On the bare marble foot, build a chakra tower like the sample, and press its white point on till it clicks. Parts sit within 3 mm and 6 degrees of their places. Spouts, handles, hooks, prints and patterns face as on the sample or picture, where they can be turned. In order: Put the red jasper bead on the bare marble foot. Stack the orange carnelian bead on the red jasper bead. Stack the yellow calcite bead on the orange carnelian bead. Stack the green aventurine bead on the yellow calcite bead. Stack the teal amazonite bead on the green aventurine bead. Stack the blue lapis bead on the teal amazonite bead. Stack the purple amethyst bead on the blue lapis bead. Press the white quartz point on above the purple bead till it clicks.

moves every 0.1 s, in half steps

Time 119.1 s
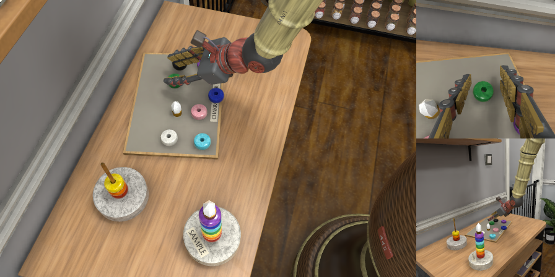C560 R475690408429561535530480593049e558552358

Re513516482
hold
hold
R502498497
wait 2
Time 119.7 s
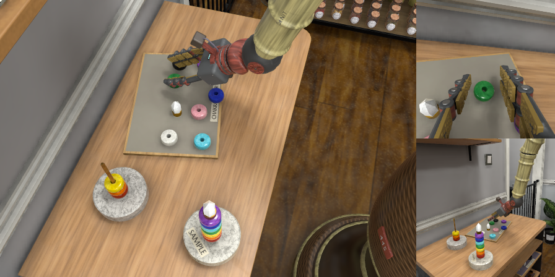C560 R475690408429561535530480593049e558553358

hold
R503508499
R504520500
R504528500500502500500
R503526499
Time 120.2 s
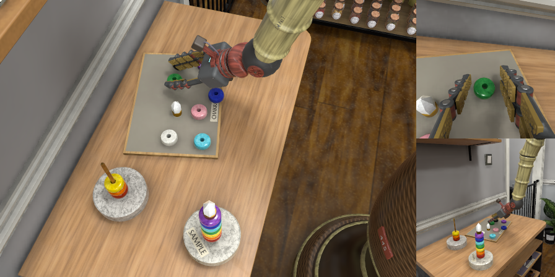C560 R475694408429561536530480593049e556556359

R502522497
R502514497
Re529534477
hold
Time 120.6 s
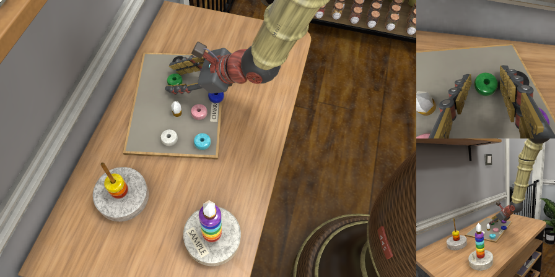C560 R475698408429561536531480593049e555559359

R503496499
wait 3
R501496498500500500482
hold
hold
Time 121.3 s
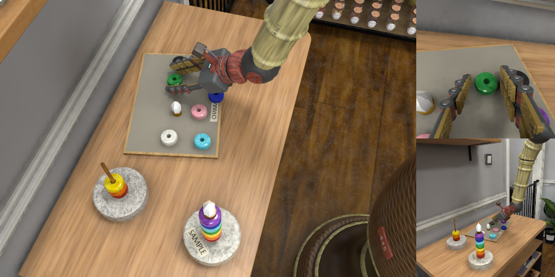C560 R475698408429561536531480593049e555559360

hold
hold
hold
hold
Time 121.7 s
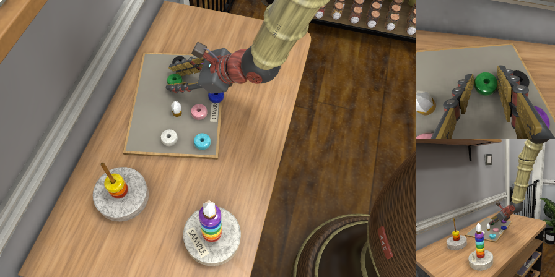C560 R475698408429561536531480593040e555559360

hold
hold
hold
R502484497
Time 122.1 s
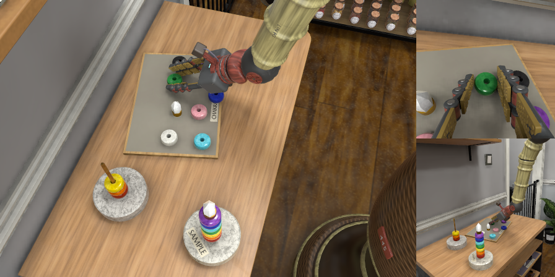C560 R475698408429561536531480593039e555559360

R502464497500498500500
R497442482500494500500
R487428458500488500500
R477428431500480500500
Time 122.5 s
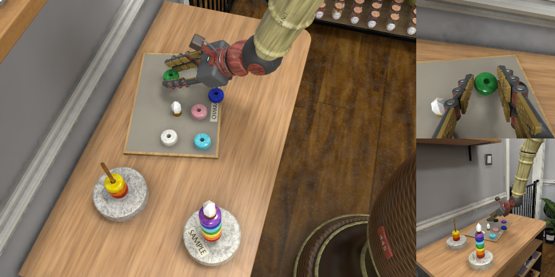C560 R474689404428561533527480594039e558551356

R470432416500476500500
R467440405500474500500
R466442402499472502500
R467444400499472502500
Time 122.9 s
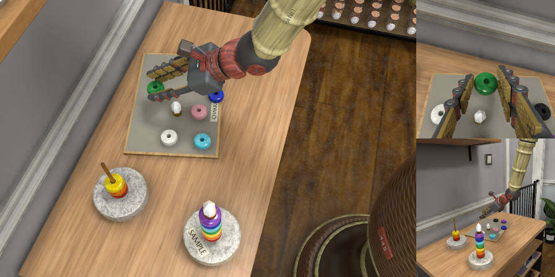C560 R467675384423560519508480598039e559541348

R466442402499472502500
R466442402500472500500
R467440400498472499500
R467442400498472499500
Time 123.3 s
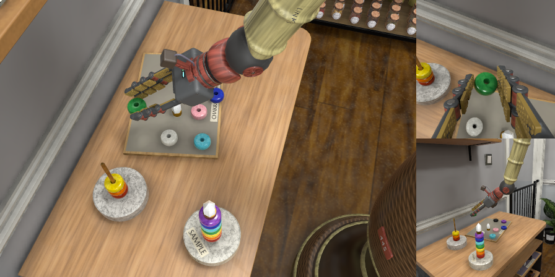C560 R460664364421561504490480598039e561532339

R467442400500472500500
R467446400499472502500
R467454400499472502500
R470466407499476502500
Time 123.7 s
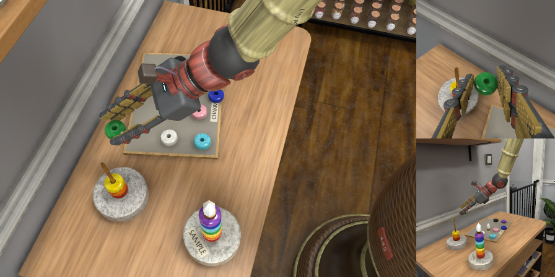C560 R454656347421561491474480595039e561526332

R473476418500478500500
R479486432500482500500
R484492452500488500500
R492496470497492501500
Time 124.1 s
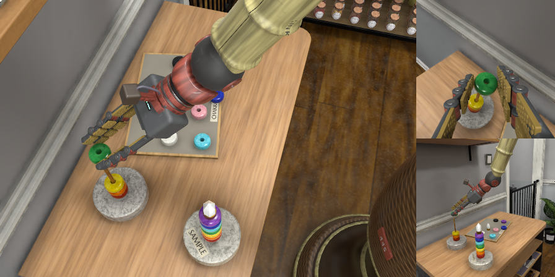C560 R449653332423561481462480590039e559525327

hold
hold
hold
hold
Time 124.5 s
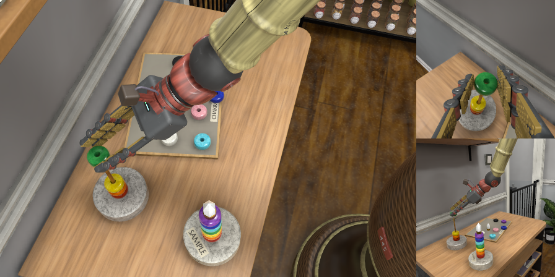C560 R449653332423561480461481590039e559525327

R502508497
R502518497
R502524497502500501500
R501522498
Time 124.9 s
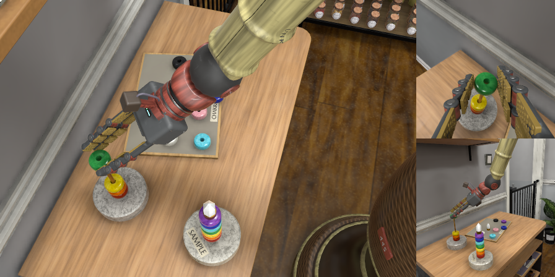C560 R449657331423561480461481590039e557527328

R503528499
R503536499
R503554499
R504566498
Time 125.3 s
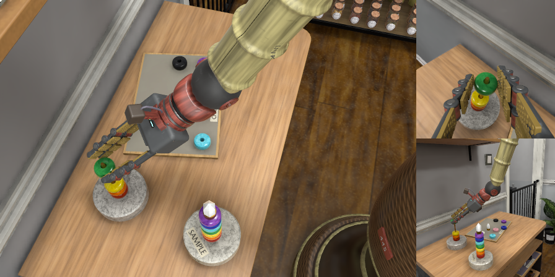C560 R449667331423561480461481590039e553533329

R504566498
R503552499
R503534499
R504520498
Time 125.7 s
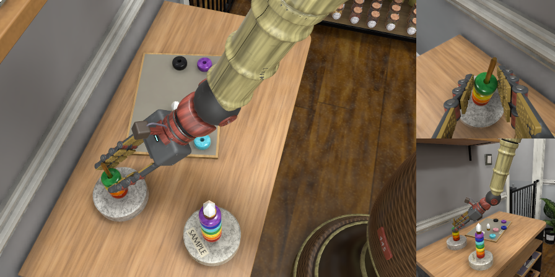C560 R449677331423560480461480590039e548542331

R504508498
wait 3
R501496498500500500519
hold
hold
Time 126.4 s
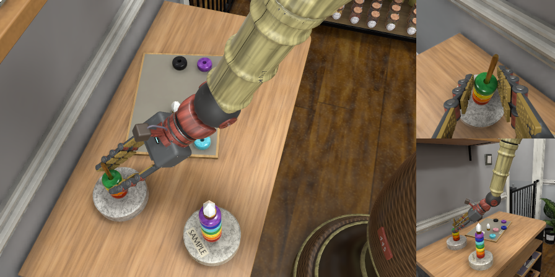C560 R449678331423561480461480590039e547543331

R503496499
hold
hold
hold
